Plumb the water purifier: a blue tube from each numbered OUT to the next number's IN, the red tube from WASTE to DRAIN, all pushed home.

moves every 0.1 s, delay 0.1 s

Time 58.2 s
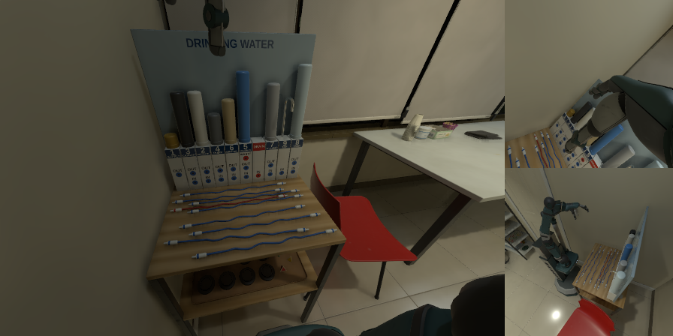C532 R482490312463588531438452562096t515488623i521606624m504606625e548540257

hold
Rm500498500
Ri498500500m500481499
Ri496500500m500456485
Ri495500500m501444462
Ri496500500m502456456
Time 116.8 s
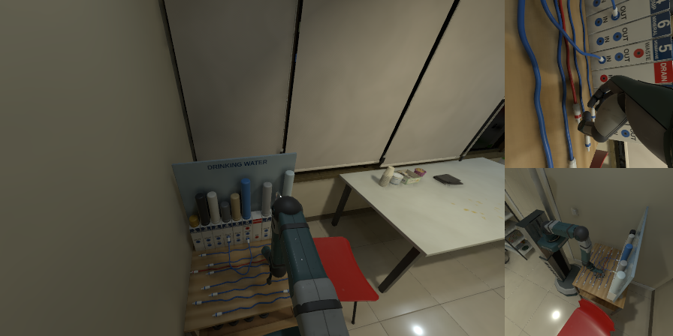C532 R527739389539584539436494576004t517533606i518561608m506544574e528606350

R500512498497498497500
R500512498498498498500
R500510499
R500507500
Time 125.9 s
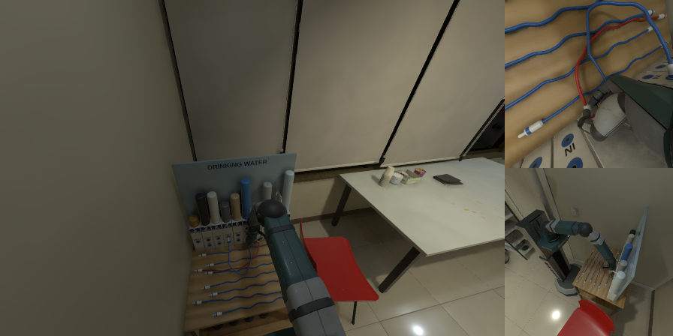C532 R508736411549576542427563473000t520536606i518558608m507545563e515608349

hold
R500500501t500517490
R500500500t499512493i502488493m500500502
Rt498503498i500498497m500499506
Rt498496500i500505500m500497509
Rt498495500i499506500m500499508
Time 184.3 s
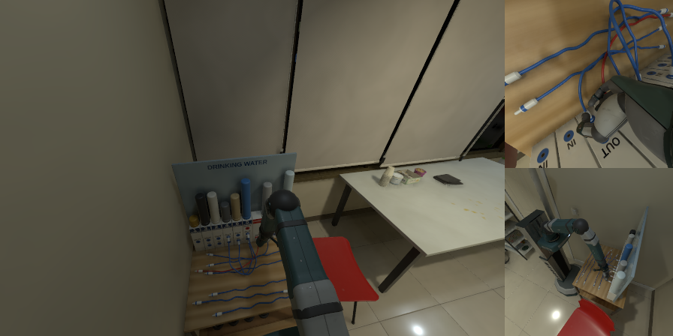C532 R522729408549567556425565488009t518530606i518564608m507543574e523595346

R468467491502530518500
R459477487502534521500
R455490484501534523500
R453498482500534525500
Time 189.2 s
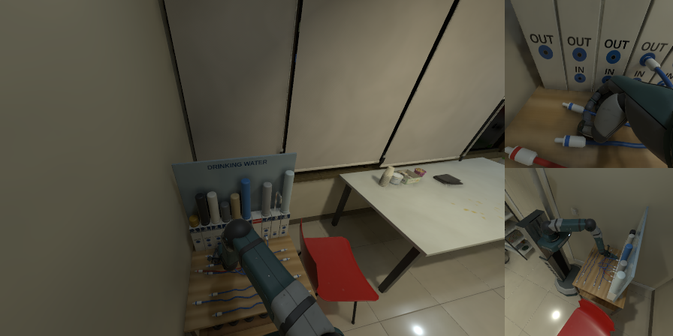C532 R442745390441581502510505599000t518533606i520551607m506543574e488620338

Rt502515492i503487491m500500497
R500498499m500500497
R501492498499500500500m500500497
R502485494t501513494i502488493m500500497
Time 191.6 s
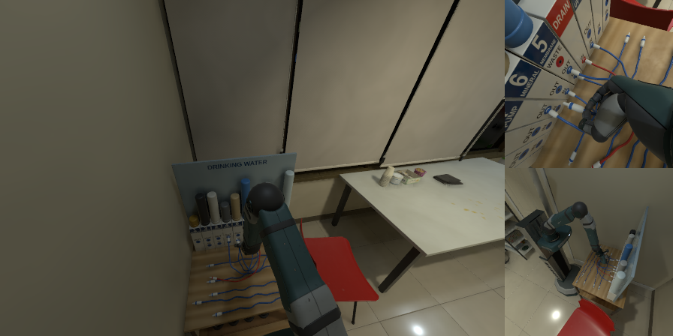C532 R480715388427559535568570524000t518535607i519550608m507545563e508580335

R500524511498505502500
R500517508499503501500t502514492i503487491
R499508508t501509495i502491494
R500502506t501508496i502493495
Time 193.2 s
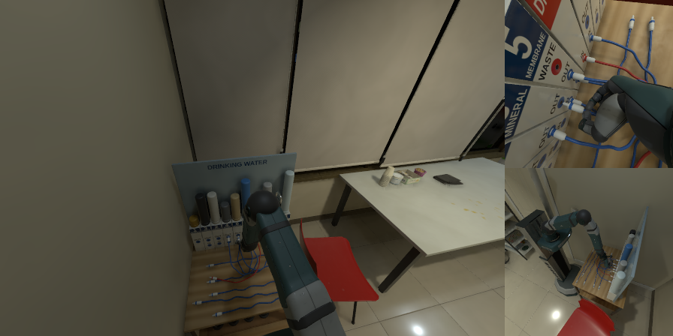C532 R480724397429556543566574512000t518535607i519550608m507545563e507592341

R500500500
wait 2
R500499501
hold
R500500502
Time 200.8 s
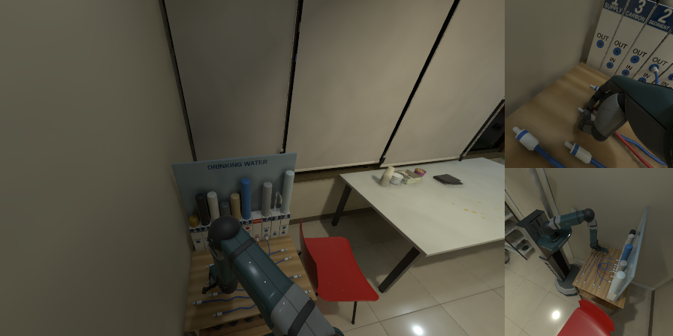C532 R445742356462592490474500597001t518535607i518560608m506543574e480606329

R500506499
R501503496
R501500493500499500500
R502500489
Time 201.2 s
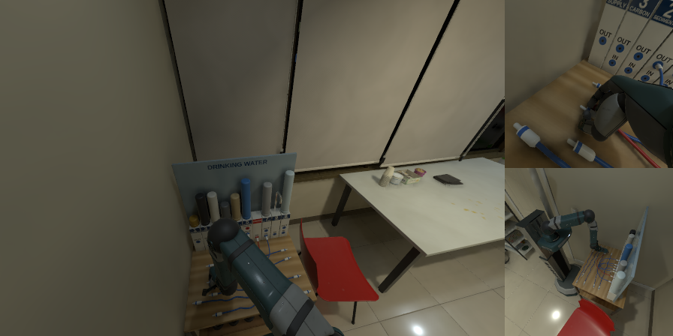C532 R444744355462592489474500596001t518535607i518560608m506543574e479609329

R502500486500498500500
R502500485500498500500
R502499486500498500500
R501500488500498500500
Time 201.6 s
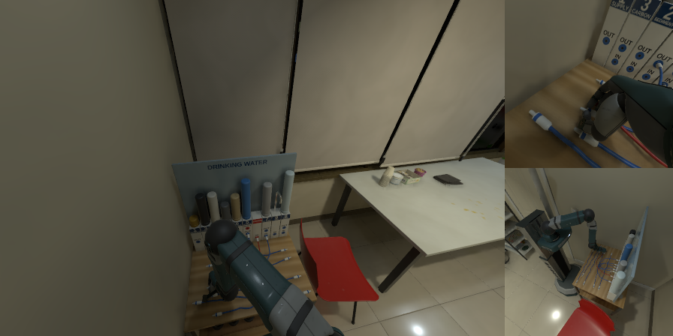C532 R445744350463592489471500596001t518535607i518560608m506543574e478608328

R501501490t499500500
R501498494
R501494499
R502493503500502501500
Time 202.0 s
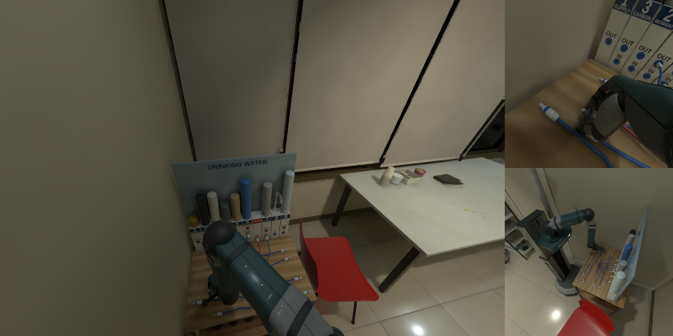C532 R446743345463592488469500595001t518535607i518560608m506543574e477608326

R505494505500504502500
R507496508500506503500
R508498511499507504500
R510499513499509505500
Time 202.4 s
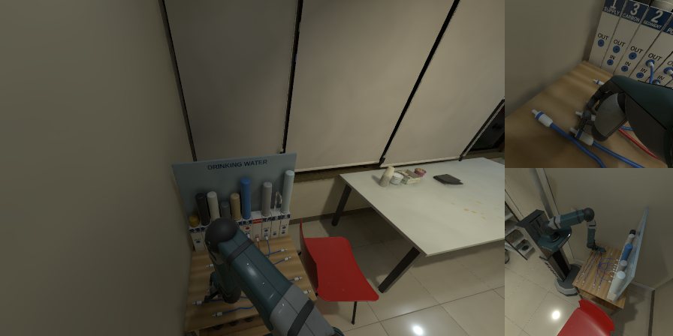C532 R448740348459590490475500597001t517535607i518560608m506543574e478606327

R512499515499509506500
R512500514500509505500
R511500513499508505500
R510499511499507504500
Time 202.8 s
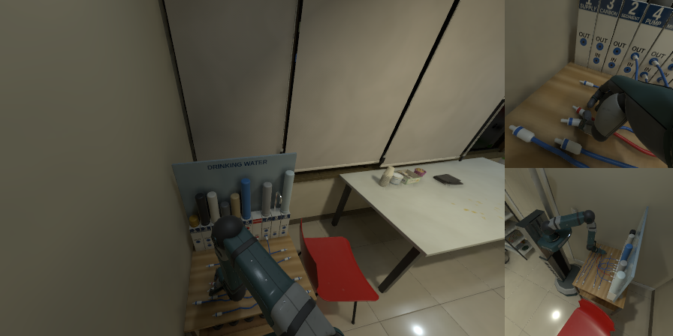C532 R452740353452587494487500599001t517535607i518560608m506543574e482608331

R508499509500506504500
R506500508500504503500
R505500506500503502500
R503500503500502501500
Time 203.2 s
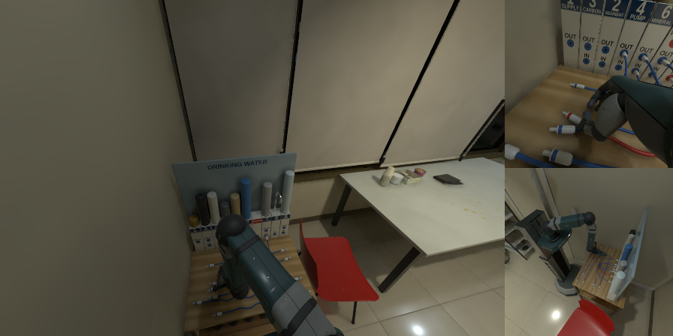C532 R455740358446584498496500600001t517535607i518560608m506543574e485609334

hold
hold
R500500500501498498500t500495500i499504500
R499500499501497497500
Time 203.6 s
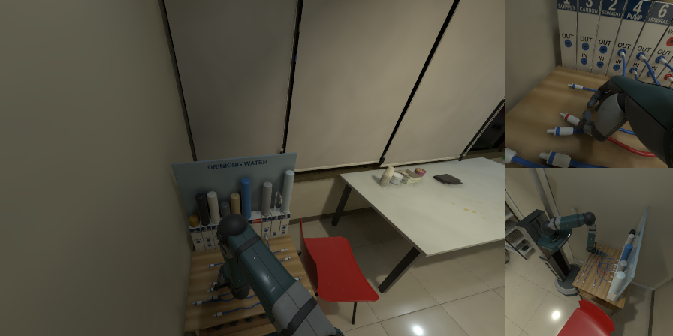C532 R455740358445584498497500600001t517535607i518560608m506543574e485610334

R498499499501495496500
R497499499502494494500
R497500498502493494500
R497500498502492493500
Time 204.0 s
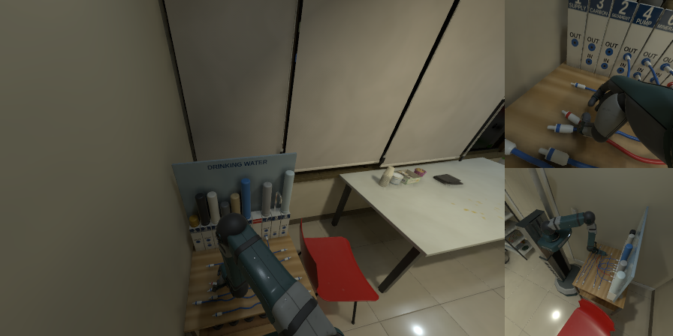C532 R455740358452588497489498599008t517531607i518564608m506543575e485608334

R496500498502491492500
R496500498503490491500
R495500497503489491500
R495500497503488490500
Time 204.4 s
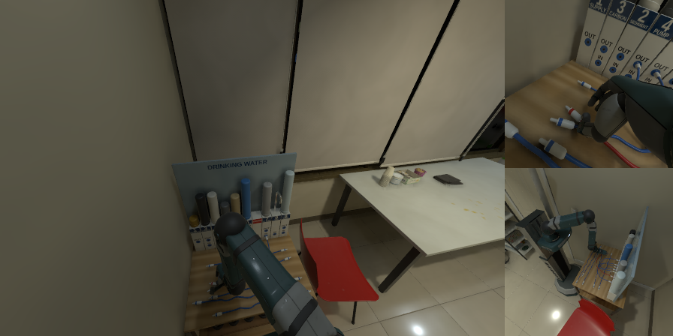C532 R454740357464593495475496597008t517531607i518564608m506543575e484606332

R495500497503487490500
R495500497503488491500
R495500497503489492500
R495500497503489492500
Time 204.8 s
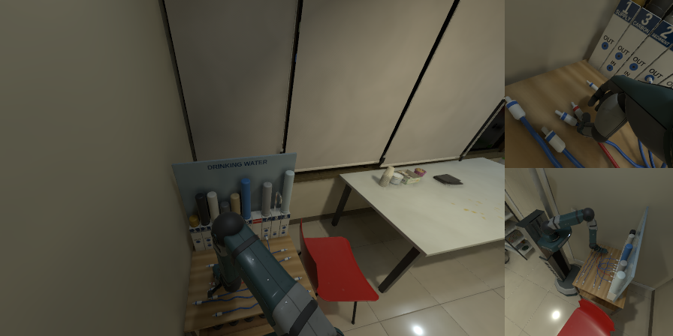C532 R452740356479597494458496591008t517531607i518564608m506543575e483603330

R496500497502490493500
R497501498502492494500
R497502498501493495500
R497503498501494496500
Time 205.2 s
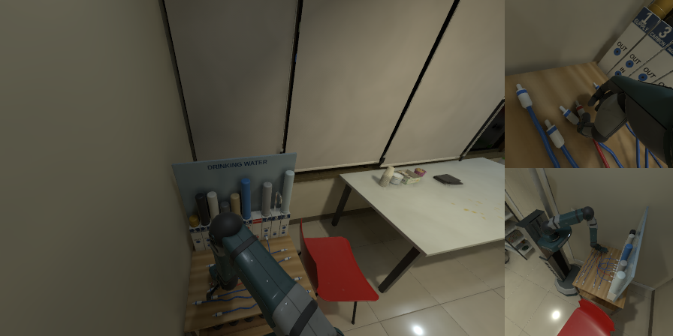C532 R451741355489599495445498584008t517531607i518564608m506543575e481602329

R498503499501495497500
R499504499501496497500
R500505499
R500505500
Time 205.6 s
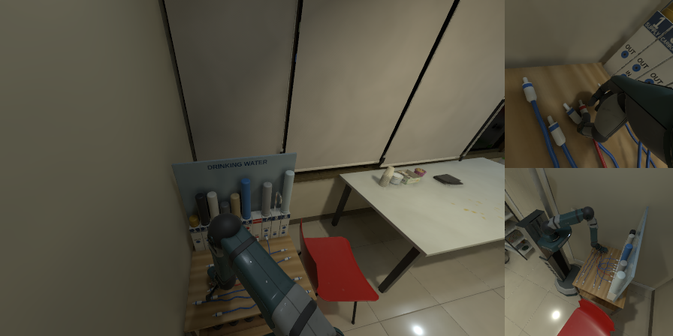C532 R450742354494600496440500580008t517531607i518564608m506543575e481602328

R500503502500501501500i500500499
R501503503499502501500
R502502505499503501500
R502502506499504502500t500498501
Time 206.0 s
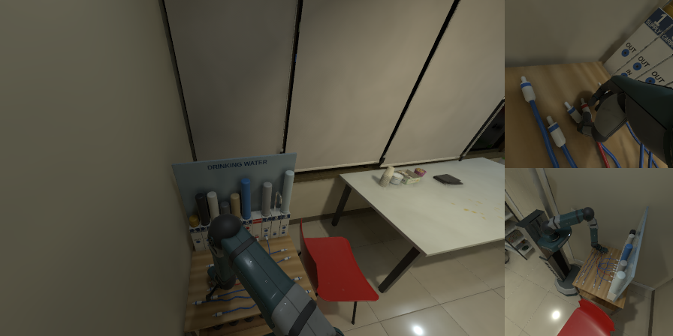C532 R450743355494600495441500580007t518532605i518564608m506543575e481604329

R502502506499505503500t500498501
R502501506498506503500
R502500505498507504500
R502500505498508505500
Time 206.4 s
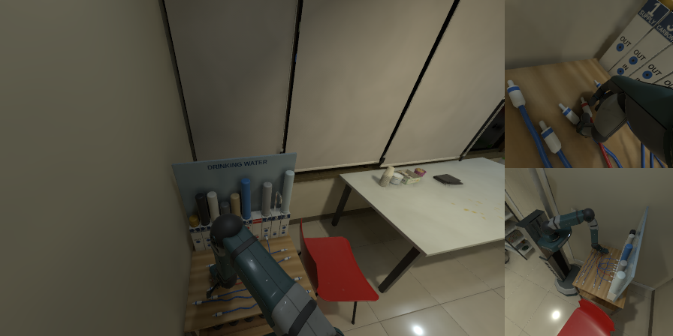C532 R451744358489599494448500585009t518530607i518564607m506543575e482605330

R502501505497509505500t500501500
R502501505497509506500
R502501505497510507500
R503501505497511507500
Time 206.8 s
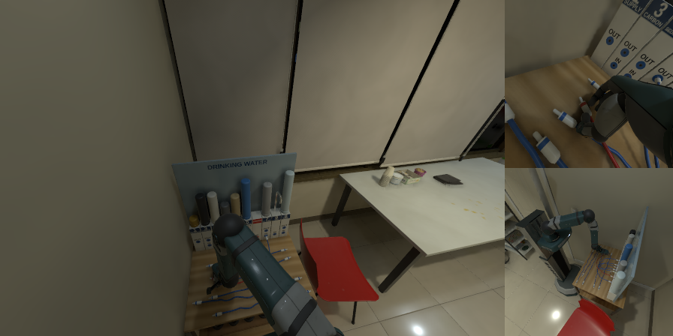C532 R451744359480598492460500591008t518530607i518564607m506543575e483606331

R503501505497511508500
R502502504498510508500t500500499
R502502504498510509500
R503501504498510509500
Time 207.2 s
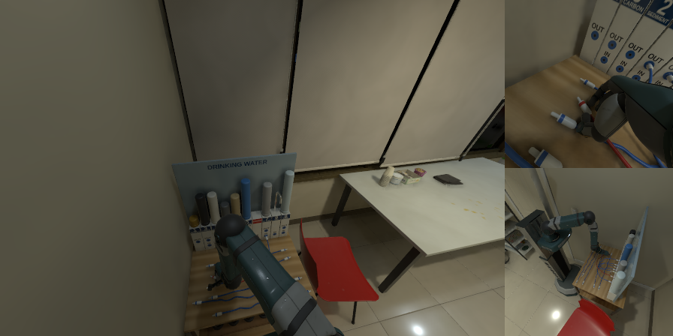C532 R451745361467594492475500597008t518530606i518564607m506543575e484608333

R503501504498510509500
R502501504499508508500t500501500
R502501503499507507500
R502501502499506507500
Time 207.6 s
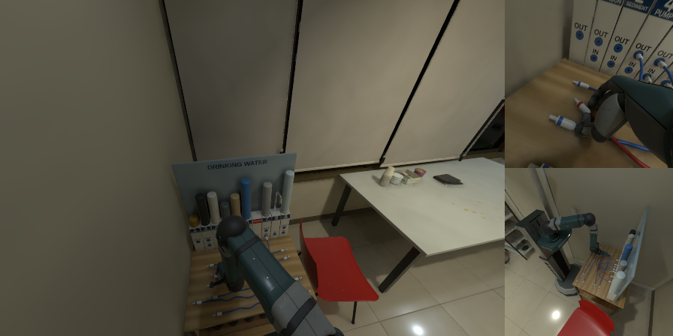C532 R452745363455589495488500599008t518530606i518564607m506543575e485611334

R502501502500505506500
R501501502500504505500
R501501502500504504500
R501501502500503503500
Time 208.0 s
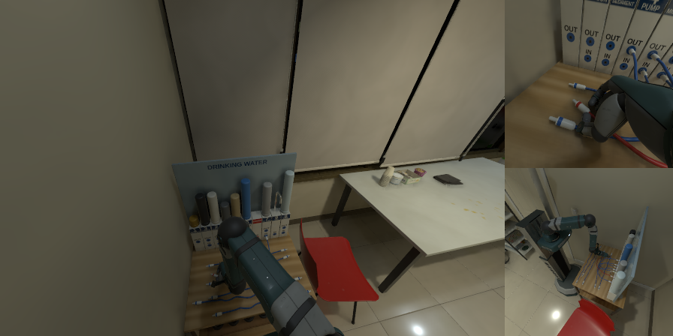C532 R452745363448585498496500600008t518531606i518564607m506543575e485613335

R501501502500502502500
Rt499500501
hold
hold
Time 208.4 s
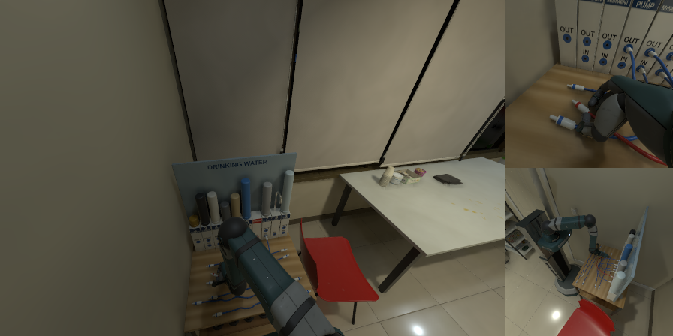C532 R452745364445584499498500600008t518530606i518564607m506543575e485614335

hold
hold
hold
R503501499498500498500
R505501497497500496500
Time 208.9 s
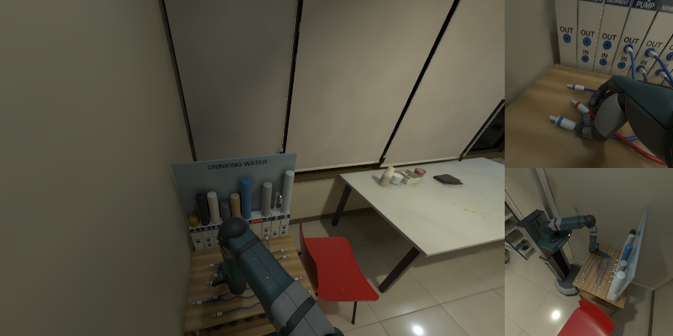C532 R452745364445584499498500600008t518530607i518564607m506543575e485614335

R506502497497500496500
R505503498497500497500
R503503499t499500499
R501503499i500500501
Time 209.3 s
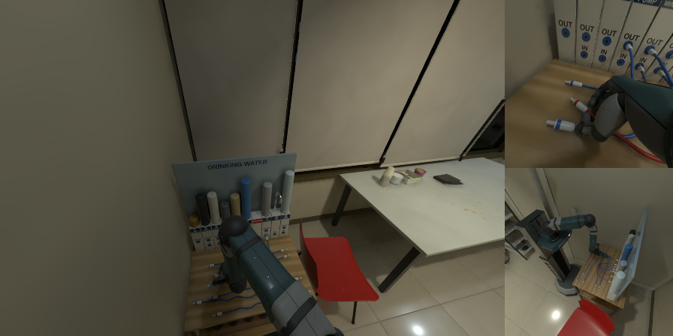C532 R454745363449586495498505600008t518531607i518564607m506543575e486612335

Rt498500499
Rt498500500
hold
hold
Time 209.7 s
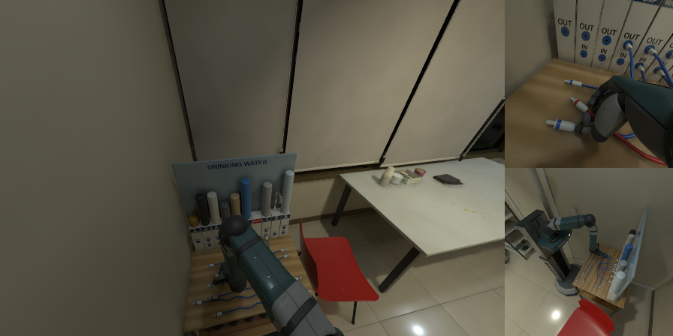C532 R454745363450586495498505600008t518530606i518563607m506543575e486612335

Rt498500500
Ri499501502
hold
hold
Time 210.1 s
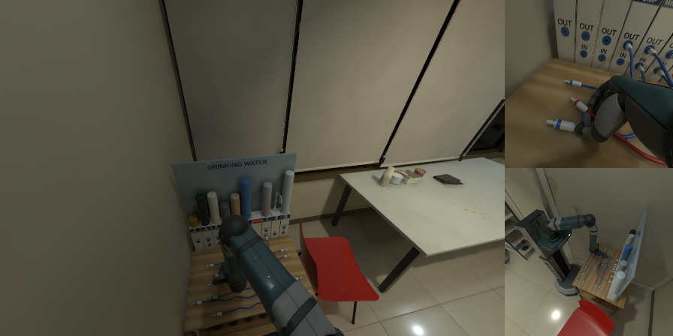C532 R454745363450586495498505600008t518530606i518563607m506543575e486612335

R500500499
R501498498
R502498498i499502501
R503500498i499501500
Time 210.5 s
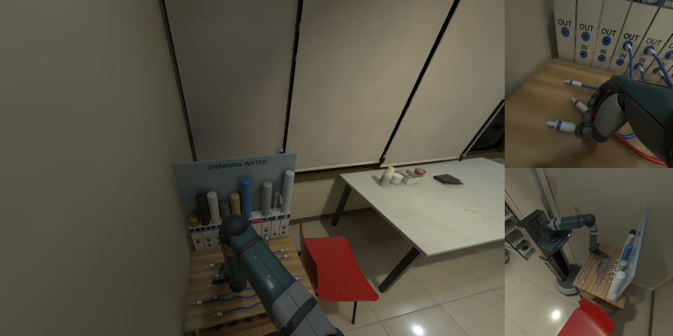C532 R455745363450586494498506600008t517530606i518564609m506543575e486611335

R502503499500500500500i500500499
R501505500t501500500
Ri500499499
R501504499
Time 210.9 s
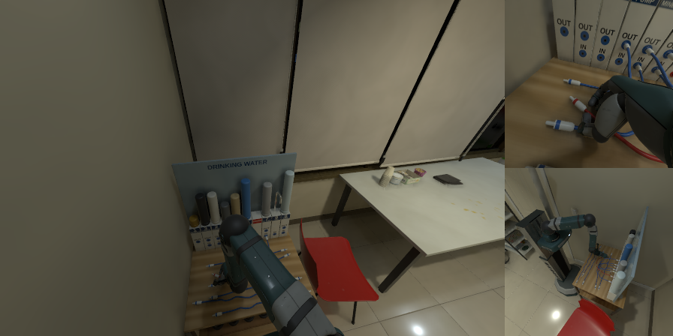C532 R456745363450586495498505600008t517530606i518564608m506543575e486612336

hold
hold
Rt500505500i500496501
hold
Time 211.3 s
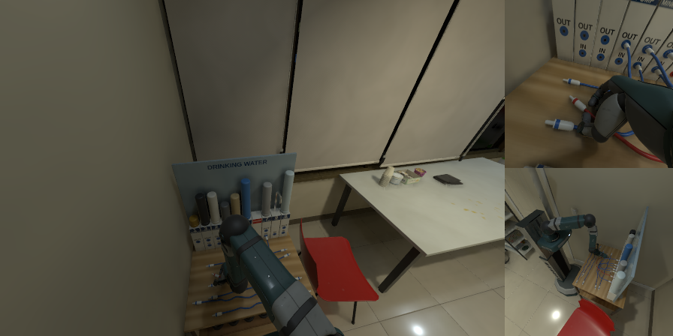C532 R456745363450586495498505600008t517530606i518563607m506543575e486612336

hold
Ri500496501
Ri500496501
Rt499502500i500496501
